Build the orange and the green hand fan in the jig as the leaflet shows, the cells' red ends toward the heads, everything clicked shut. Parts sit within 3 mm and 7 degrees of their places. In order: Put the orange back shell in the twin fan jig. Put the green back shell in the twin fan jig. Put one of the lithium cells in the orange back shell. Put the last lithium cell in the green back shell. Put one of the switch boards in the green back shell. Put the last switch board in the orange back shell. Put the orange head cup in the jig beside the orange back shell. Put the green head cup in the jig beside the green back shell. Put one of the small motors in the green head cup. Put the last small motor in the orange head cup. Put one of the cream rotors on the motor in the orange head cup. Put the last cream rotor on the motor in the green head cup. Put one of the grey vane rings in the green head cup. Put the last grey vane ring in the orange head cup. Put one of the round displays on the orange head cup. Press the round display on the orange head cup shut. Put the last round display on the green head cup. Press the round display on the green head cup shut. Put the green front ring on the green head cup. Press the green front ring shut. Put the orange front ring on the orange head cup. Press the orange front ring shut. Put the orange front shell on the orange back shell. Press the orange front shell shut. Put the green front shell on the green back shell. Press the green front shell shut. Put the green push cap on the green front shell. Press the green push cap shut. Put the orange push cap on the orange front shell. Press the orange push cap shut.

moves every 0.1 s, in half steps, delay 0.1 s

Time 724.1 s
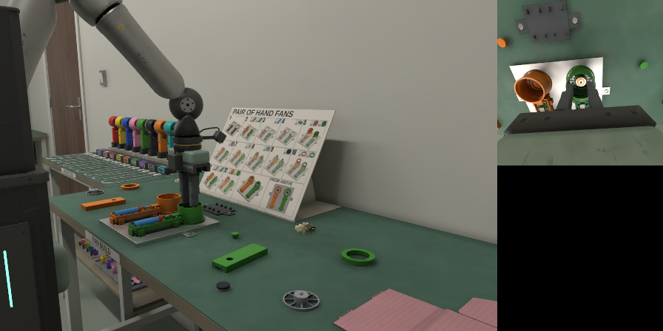C510 R464558475500600500565500424026e403438457

R478442585500500500512
R471474610
R468502618
R468522622
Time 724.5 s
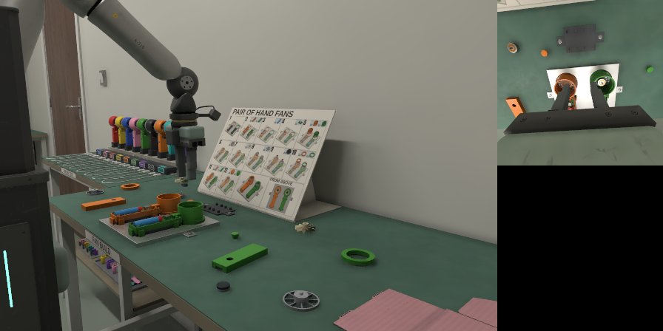C510 R459549494500600500565500424038e395436457

R468530620
R468536618
R470538614
R473538601
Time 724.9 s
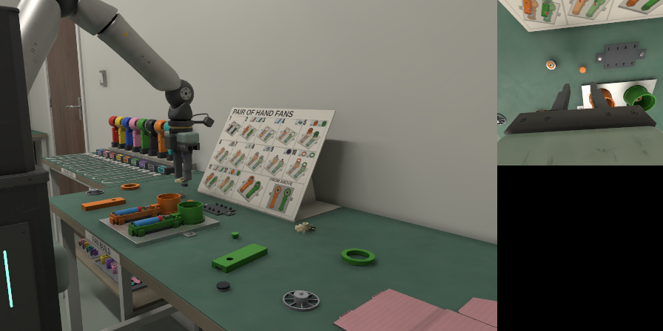C510 R452555520500600500565499424038e396442472

R480536581
R486532551
R493526524e511516515
R498514508
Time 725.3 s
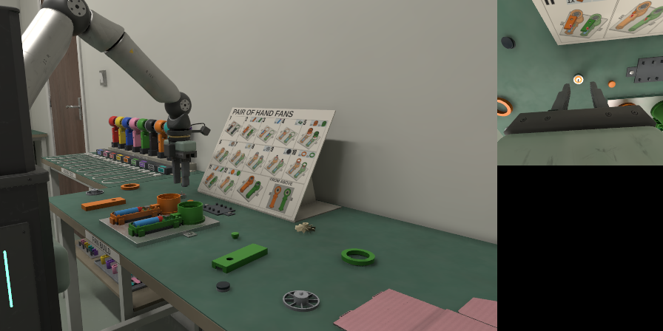C510 R448563536500600500565500424038e397450484

hold
R500500500
hold
hold
R502506500
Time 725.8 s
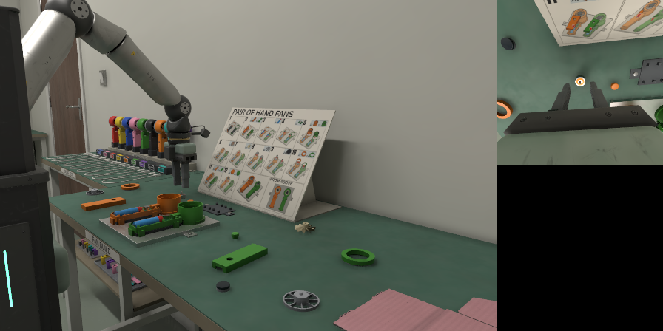C510 R448564536500600500565500424038e398451484

R502514500
R500520500
R500522498
R500520500
